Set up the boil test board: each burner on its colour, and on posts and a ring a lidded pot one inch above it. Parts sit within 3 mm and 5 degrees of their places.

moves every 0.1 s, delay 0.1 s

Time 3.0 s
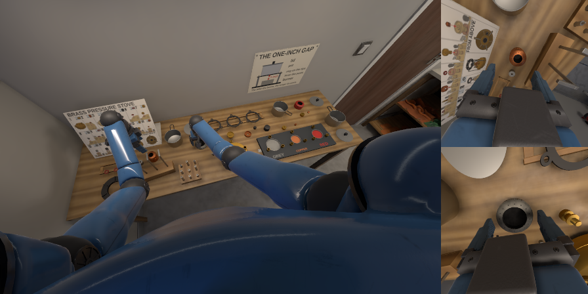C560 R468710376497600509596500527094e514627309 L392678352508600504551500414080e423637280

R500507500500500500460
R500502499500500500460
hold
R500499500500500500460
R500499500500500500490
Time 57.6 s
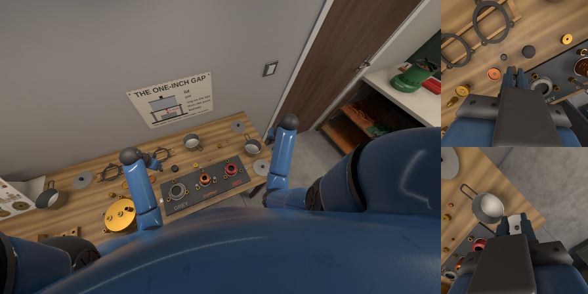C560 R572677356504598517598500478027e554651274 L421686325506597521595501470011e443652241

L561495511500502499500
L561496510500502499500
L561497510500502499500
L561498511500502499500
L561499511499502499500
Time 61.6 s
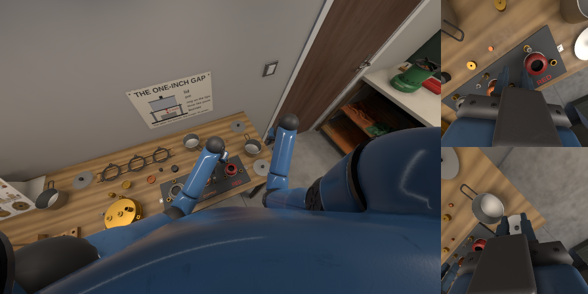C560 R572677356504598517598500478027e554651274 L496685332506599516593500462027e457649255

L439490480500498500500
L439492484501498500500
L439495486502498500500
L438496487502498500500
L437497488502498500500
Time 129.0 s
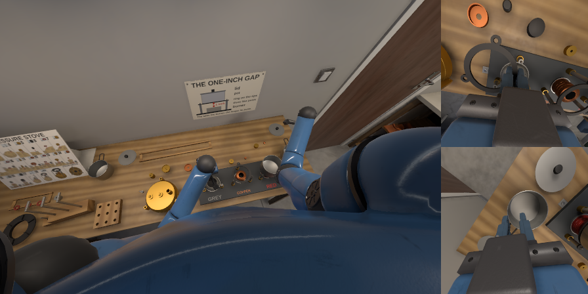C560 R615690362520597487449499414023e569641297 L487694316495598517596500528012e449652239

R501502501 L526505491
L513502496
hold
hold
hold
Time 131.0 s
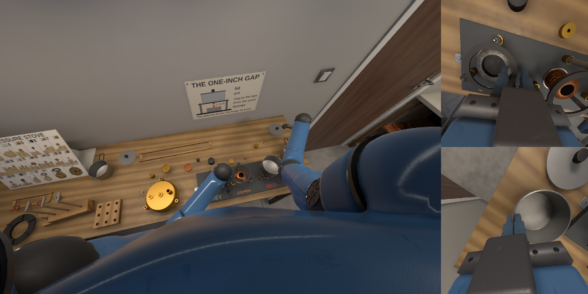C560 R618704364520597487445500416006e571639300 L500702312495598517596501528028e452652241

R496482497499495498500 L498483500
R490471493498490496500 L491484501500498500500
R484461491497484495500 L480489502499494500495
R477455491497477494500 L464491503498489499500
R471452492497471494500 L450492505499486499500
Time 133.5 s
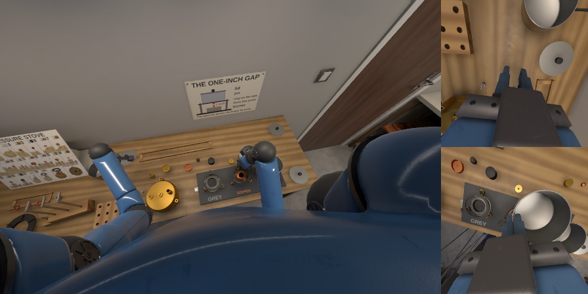C560 R525668320479595524575499566005e556651239 L361692318477597497487500599023e424646259

R494517472497484496500 L442501496500482501500
R497511482498490498500 L448500496500485501500
R499505492499496499500 L462500497500489501500
R500501498 L476499498501493501500
R501500500500500500500 L489499500
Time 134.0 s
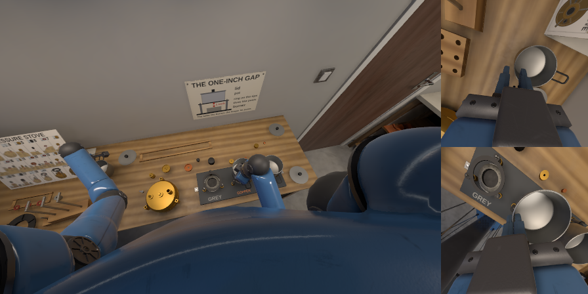C560 R522676307480597513554500584005e562648230 L332693315479597490458501591023e405635269

L497499501500499500500
hold
R500499500
L500501500
R501503500 L502506499
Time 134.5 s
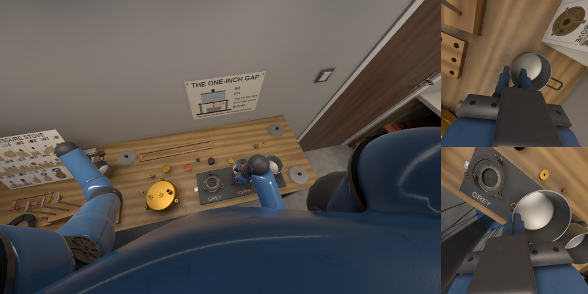C560 R522676307480597513554500584005e562648230 L329693315479597489456500590023e402633270

R502507500501499500500 L504512499
R502509500 L504518499
R501509500500500500500 L501521500500500501500
R501507500 L500519500
R500504500500500500518 L500514500500500500477
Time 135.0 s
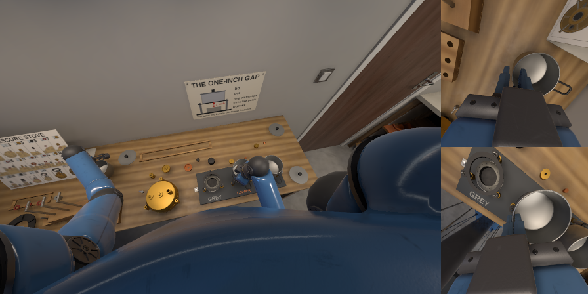C560 R522680307480597513554500584005e562647228 L330700315479597489455500590023e403633270

L500507500
hold
hold
hold
hold
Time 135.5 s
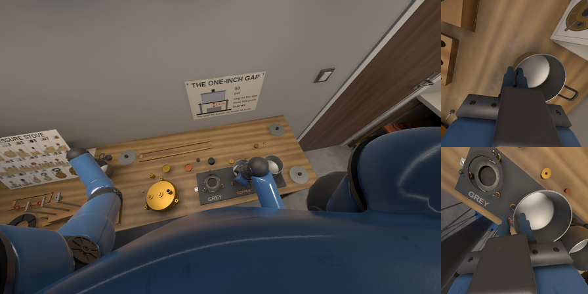C560 R522681307480597513554500584023e562647228 L330704315479597489455500590007e403633271

R500498500 L500498500
R500490500 L501491501500501500500
R501481501 L504481501500503500500
R504479505501502501500 L513469503501508500500
R509481510501505502517 L523461505501514500500
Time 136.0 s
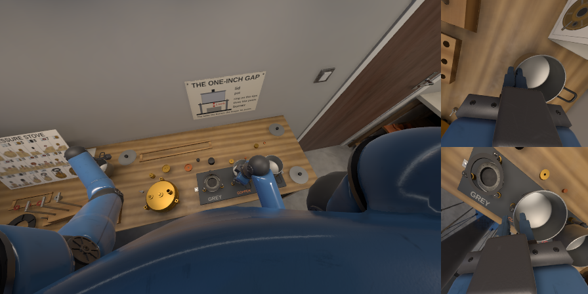C560 R522676307480597513554500584023e562648229 L331700315478597489457500590006e404634270

R519484523502510503500 L537463507500522500500
R529487535503515504500 L548468508499529500500
R536491544503520503500 L555476509499533500500
R540495550503524502500 L558484511500535500500
R542502551502527501500 L560490511500536501500
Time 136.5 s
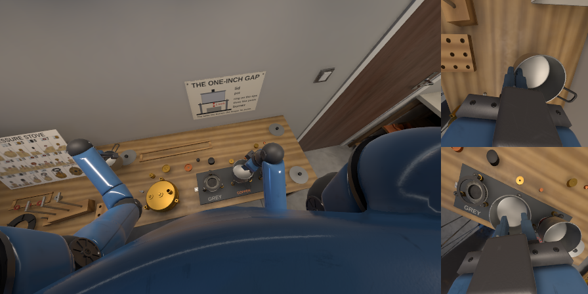C560 R534668322478595522571500570036e552651239 L352682319476597500501500600006e419644262

R543509550500528500500 L561493510500537501500
R542512550500527499500 L562495509501537500500
R541514549501524499500 L562496509501537500500
R539515550502519500500 L563497508501537500500
R538515551502515500500 L563497506500537500500
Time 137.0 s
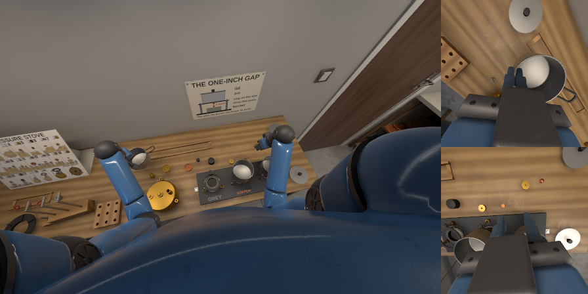C560 R557673350491595531596500528040e551653260 L385678325480596517565500576006e435650251

R537517551503512500500 L563498504500537500500
R536520551504510499500 L564498503500537499500
R535523550504512499500 L564499500499536499500
R535525549504514500500 L564499496499536499500
R535526548504515499500 L564501494499536499500
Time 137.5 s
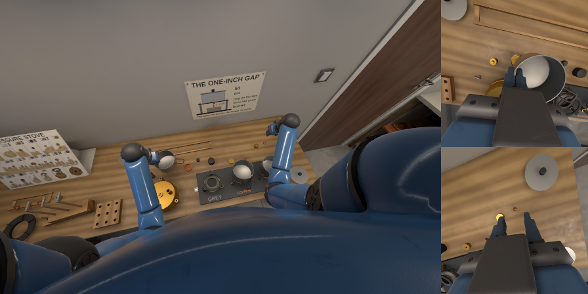C560 R578683378499593537600500504040e558649281 L420677326495597525599501516006e443652241

R534527547504515499500 L564504493499536499500
R531526543504515499500 L563506493499536499500
R528523539503514499500 L563507492499536499500
R520517529502511499500 L563509492499536499500
R512511518502507499500 L560510493500535499500
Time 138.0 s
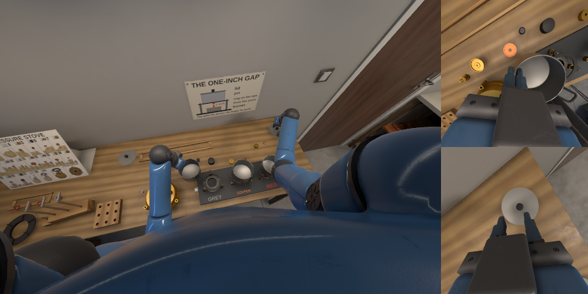C560 R597697402510591541597500476040e566639302 L455679323511597521587501451006e446653236

R505506508 L553509493500531499500
R500502502 L544507494500526499500
L532506495500519499500
L521504497500512499500
L510502499500506499500
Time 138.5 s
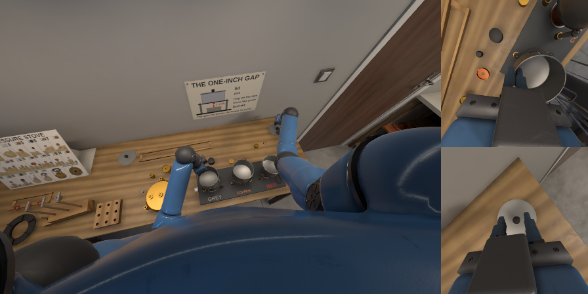C560 R600700407514590542595500470040e567636307 L481683319521597512550500413006e447652239

L503500500
hold
hold
R500499500 L501502500500497501500
R500501500 L502505500500495501500
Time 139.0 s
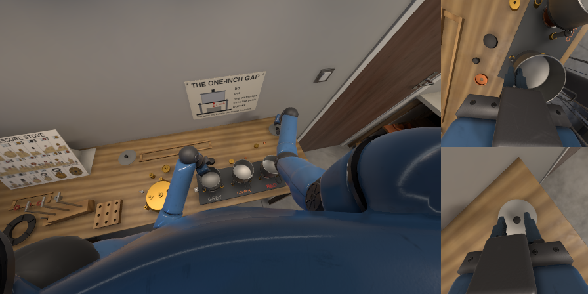C560 R600700407514590542595500470040e567636307 L483684319522597512546500411006e448652240

R501509499 L501508500
R502517499500501500500 L500510500500499500500
R501519499 L500508500
R500517500500500500460 L500504500500500500517
R500511499 L500501500
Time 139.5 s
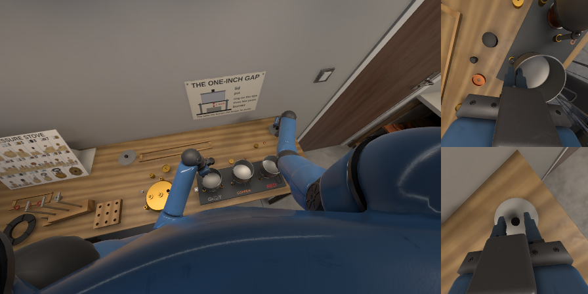C560 R600708407514590542595500469040e568635309 L484689319520597513550501413006e447652239

hold
hold
hold
hold
hold
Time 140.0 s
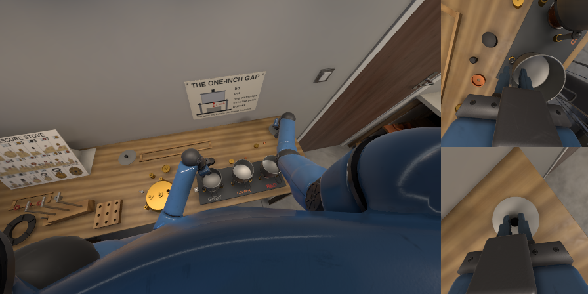C560 R601709407514590542595500469018e568634310 L484689319520597513549501413023e447652239

hold
R500498500 L500498500
R499490498 L500490500
R497479495500501500500 L499482500
R492466487499503500500 L495480500500499500500
R488456478499504500500 L489482502500497501517
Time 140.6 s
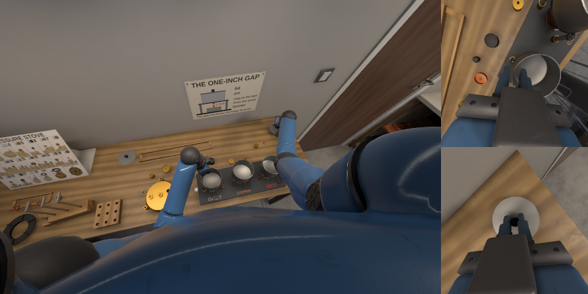C560 R599703405514590541595500468018e567636307 L483683319520597513550501413023e447652239

R484453469500505500500 L474487506499493501500
R482456461500505500500 L459491511499489501500
R479464454500506500500 L448494515499486501500
R478471449500507500500 L443497516500485501500
R477476446500509500500 L440501517500485500500
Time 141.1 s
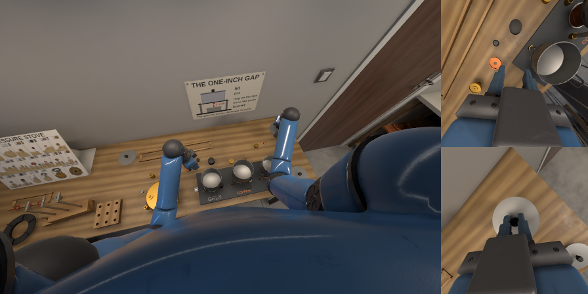C560 R590680385518590540591500459018e560646289 L464678325517597515565501424040e447652243

R477478445500510500500 L440505517501485499500
R476479445499511500500 L441509517503486499500
R476480445499513501500 L441512517503486498500
R478486442499514501500 L441512518504485498500
R481492441499513500500 L440510519505484498500
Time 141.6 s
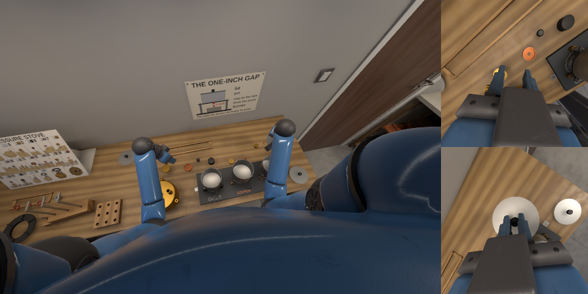C560 R577668355526590536580501440018e552652266 L431682334515596522583500445040e442651248

R484496443499512500500 L440508519505482498500
R488499448500510500500 L440505519505481498500
R492501460500507500500 L439506518505481499500
R495501474500505500500 L439510517504481500500
R498501488 L440514515502482500500
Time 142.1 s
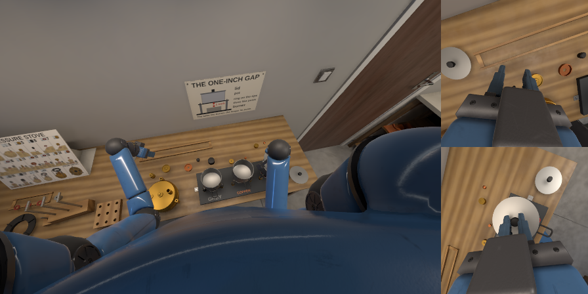C560 R570667328532590530568500427018e550651241 L398686345509593535597500476040e433649256

L440517513500482500500
L440519512499483501500
L441520510499484501500
L445520508499485501500
L453518507499486501500
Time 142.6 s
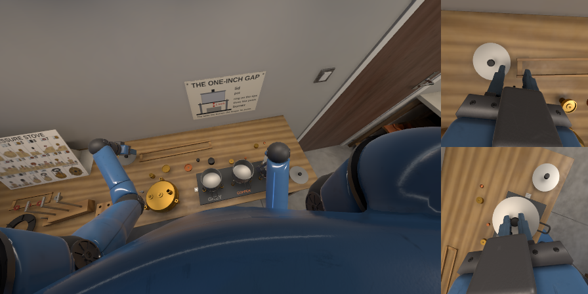C560 R570667326532590530567500426018e551650237 L365696350498593536600499507040e419642266

L465513505499490501500
L477508503499494500500
L490504502499497500500
hold
hold
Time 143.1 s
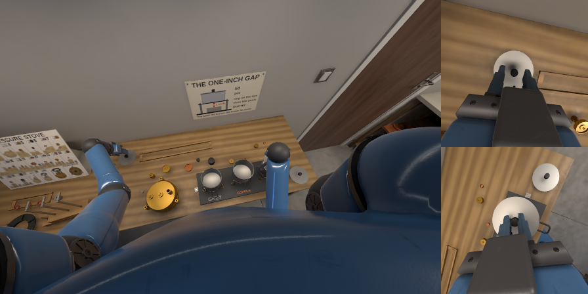C560 R570667326532590530567500426018e551650237 L351702352494594533598499520040e408634274

hold
R500505499 L500500500
R500511499
R501512499499500499500
R501511500 L500501499
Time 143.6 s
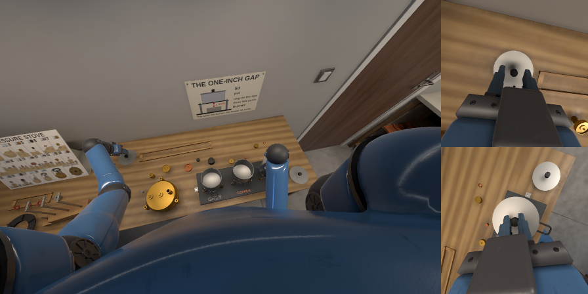C560 R570670326533590530567500426018e551650236 L351702352493594533598500520040e408634275

R501511500500500500500 L502508499
R501511500 L503516498500499501500
R500507500 L502518499
R500503500500500500522 L501517499501500500460
R500501500 L500510500
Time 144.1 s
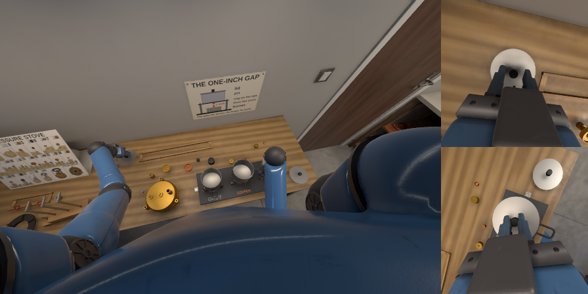C560 R570675326533590529567499426018e551649234 L352708352492594534598500521040e409634275

L500503500500500500500
L500499500
hold
hold
hold
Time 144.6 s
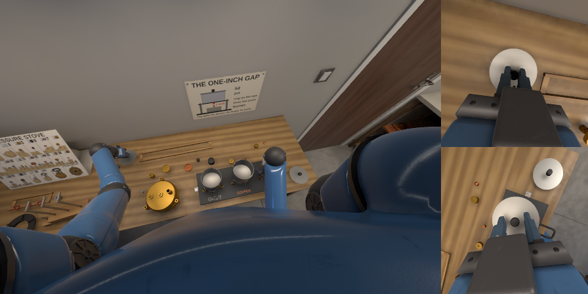C560 R570676326533590529567499426040e551649234 L352710352493594534598500521018e408634275

hold
R500498500 L500498500
R500491500 L501490499
R502484500 L505480498
R511486501499500502500 L514468496499502500500
R522493503497501504500 L525459493499503500500
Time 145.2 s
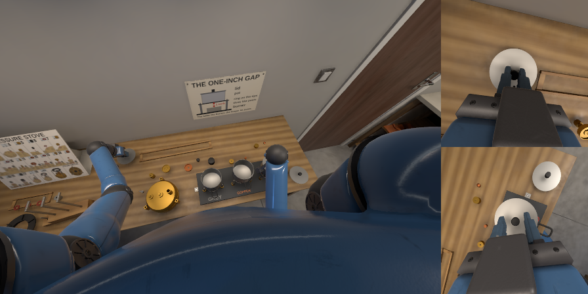C560 R571671326533590529567499426040e551650235 L354704351493594534598500521018e410635273

R537500504495501505500 L538460490499504500500
R550507502495502505500 L548466487499506499500
R554517497496502504500 L555474487500507499500
R552528493498501503500 L558481486500507499500
R548537491499499501500 L560487484500508500500
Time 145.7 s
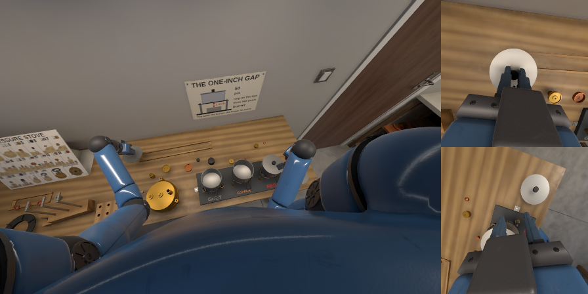C560 R594676327525594521566500424040e547652248 L377685345496594533599500511018e424645263

R544541490499498500500 L561491484501508500500
R538542492498499502500 L561493484501508499500
R531540495497499503500 L561493484500508499500
R522531498496500503500 L560493485500507499500
R513521499497500502500 L560492484500507499500
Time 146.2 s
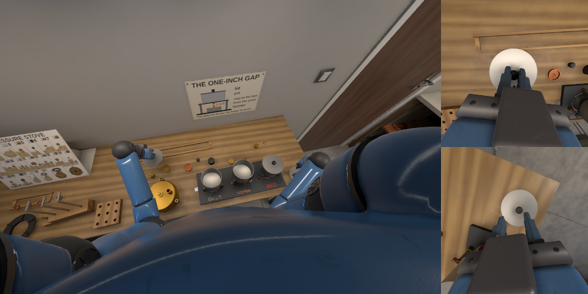C560 R616697323520596518567500426040e548653255 L411680337501594534600501497018e439651248

R506510499499500501500 L560491483500507499500
L560490481500507499500
L559489480499506499500
R499500500 L558488480499506500500
L558488480499506500500
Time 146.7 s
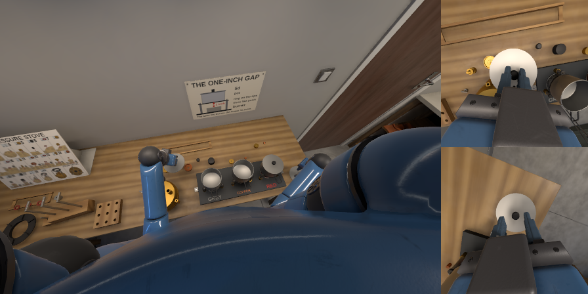C560 R618701323518597517567500426040e551653258 L443674327505594534599500485018e445653235

L558489479499506499500
L559493478499506499500
L558498477500506499500
L554505478500506499500
L548511481500506499500
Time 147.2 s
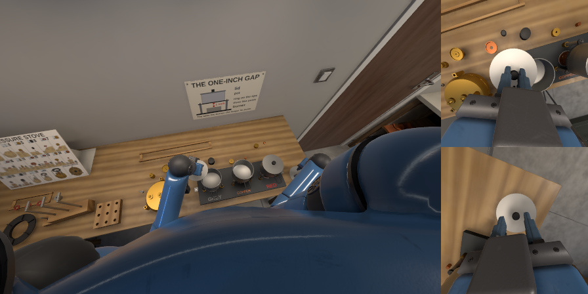C560 R618701323518597517567500426040e551653257 L475671314508594533597501474018e444652230

L536512486501504499500
L522510491501502499500
L511506496
hold
hold
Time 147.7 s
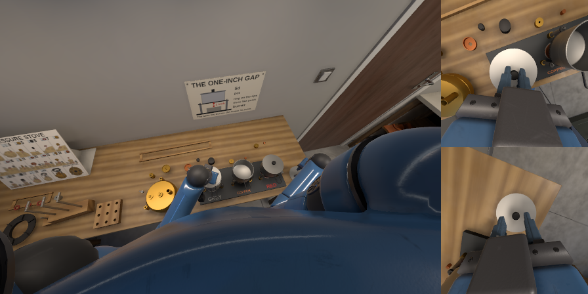C560 R618701323518597517567500426040e551653257 L488675309510594533595500470018e442652228

L500500500500501500500
hold
hold
L502502500
R500501500 L503504500
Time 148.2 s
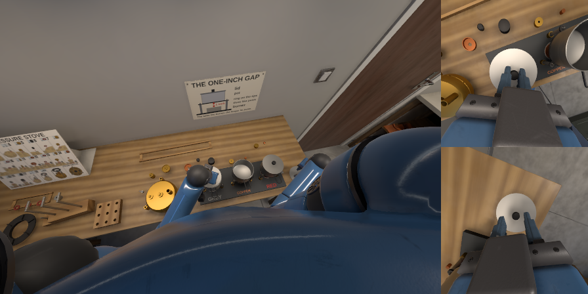C560 R618701323518597517567500426040e551653257 L488676309511594533595500469018e442652228

R501509500 L502508500
R502517499499500500500 L501511500
R502520499 L500509500
R501518500500500500460 L500504500500500500522
R500510500
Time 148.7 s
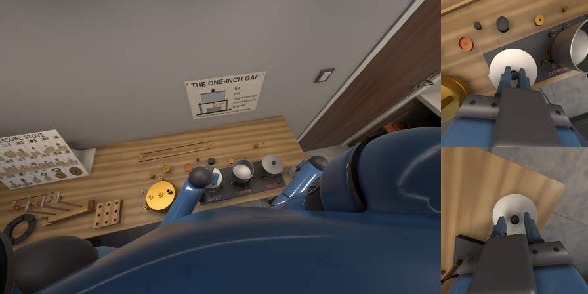C560 R619708323518597516567499426040e551653257 L489680309511594533595500469018e441652227

R500503500
hold
hold
hold
L500500499
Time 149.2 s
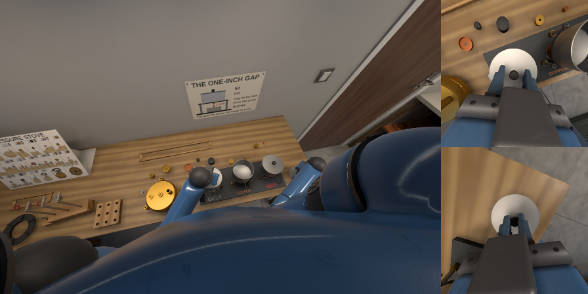C560 R619710323518597516567500426018e551653257 L489680309511594533595500469040e441652227

hold
R499498500 L500499500
R498491501500499501500 L500491500
R495481504499499501500 L498483501
R490468509498497502500 L490483506500499500500
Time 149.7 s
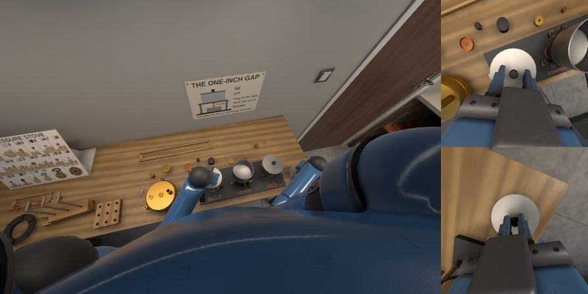C560 R618707323517597516568500426018e551653258 L489677309511594533595500469040e442652228

R484458514498494502500 L480488513
R479451518498492502500 L469496519500499500500
R475449520499491501500 L463503522
R471450521501488500500 L470508517
R467452522504485498500 L481510510
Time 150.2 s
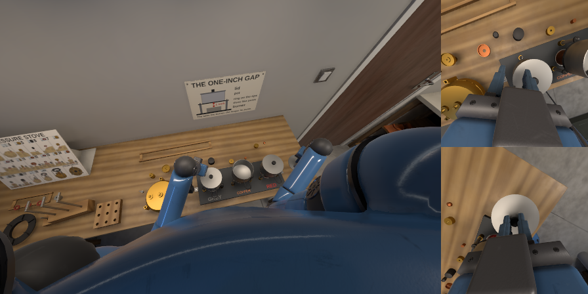C560 R607683332514598515577499436018e554652262 L475674318511594533595500470040e444652230

R461457522507481496500 L491507504
R455464520509478495500
R448472514509479496500
R443478507507481498500
R440486499504483500500
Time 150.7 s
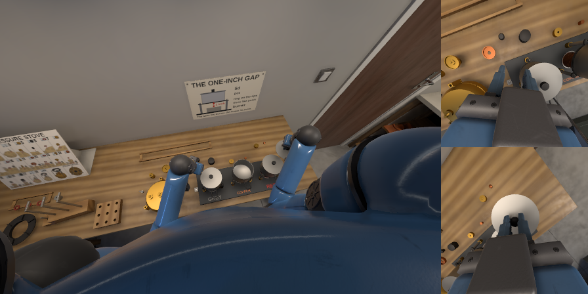C560 R583663342512594533594499467018e552652261 L472677319510594533595500470040e444652229

R439493492501485501500
R440499483498485501500
R442504476496485501500 L500499500
R445508470495484501500
R448511467495484501500
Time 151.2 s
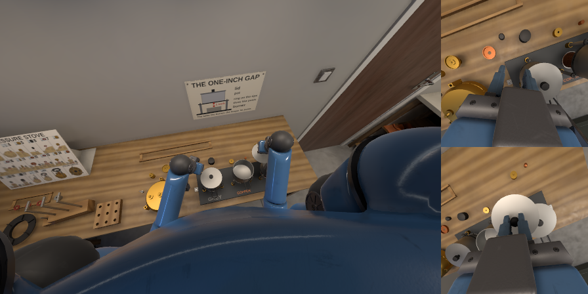C560 R551662333503594533600499496018e551652250 L472677319510594533595500470040e444652229

R453512467494485501500
R460511470494486500500 L500500500
R471508478496490500500
R482506485497494501500
R491503493498497501500
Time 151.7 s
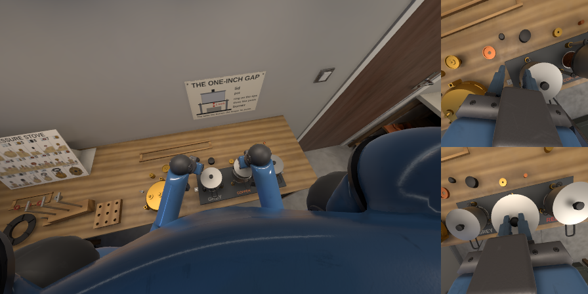C560 R530667318496597525598499519018e557651240 L472677320510594533595500470040e444652230

hold
hold
R500500499
R500501499
R501503500
R502506501500500499500
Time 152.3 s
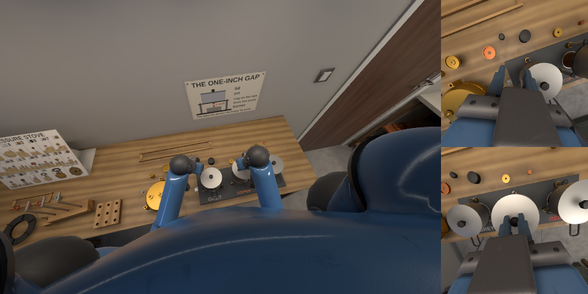C560 R528668317495597524598500521018e558650239 L472677320510594533595500470040e444652229

R502509501
R501510501
R500508500
R500504500500500500522
hold
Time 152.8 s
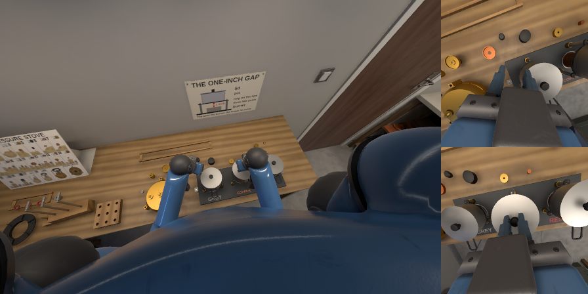C560 R529672318496597523598499521018e559650237 L472677320510594533595500470040e444652229

hold
hold
hold
hold
R500498499
